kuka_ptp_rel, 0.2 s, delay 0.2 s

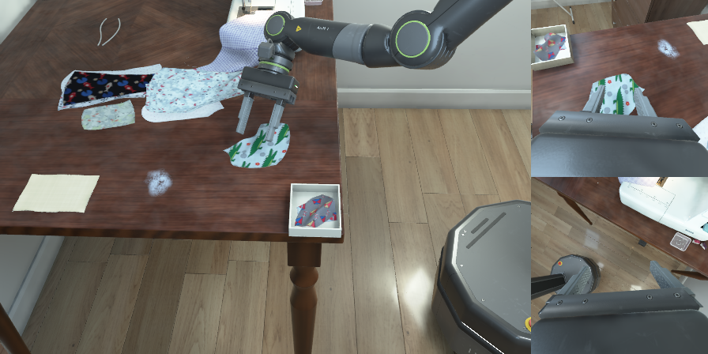R joints 50 -6 71 27 -109 127, 619 1 995, 1 43 -90, 98 -16 -6, 110. L joints 25 29 53 -18 -92 -75, 465 601 796, -29 67 -68, 91 40 0, 53. Torso joints 770. Camera -194 1112 1464, 56 -45 -69, -66 -75 -4

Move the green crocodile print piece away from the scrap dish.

R: PTP_REL {A1 0.00, A2 -0.06, A3 0.03, A4 -0.07, A5 -0.02, A6 0.02}
L: PTP_REL {A1 0.89, A2 -0.48, A3 -3.39, A4 -0.51, A5 2.26, A6 0.95}
